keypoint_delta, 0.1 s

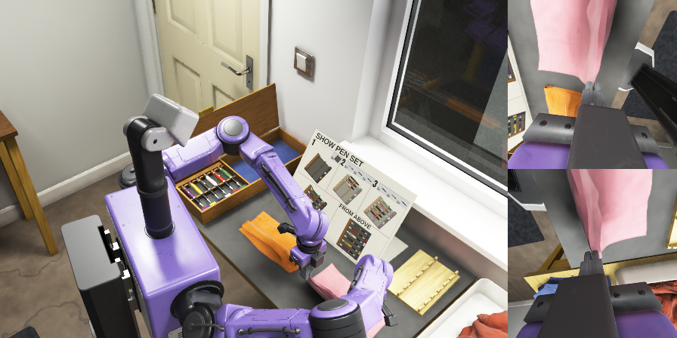R 284 1207 752, 0 100 0, 78 0 63, 2. L 151 1208 911, 0 100 0, -77 0 -64, 2. Base. Camera 1309, 0 66 75, 100 0 0

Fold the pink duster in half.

R536514531496499498503499504 L535514533496500498503500503 B500500500
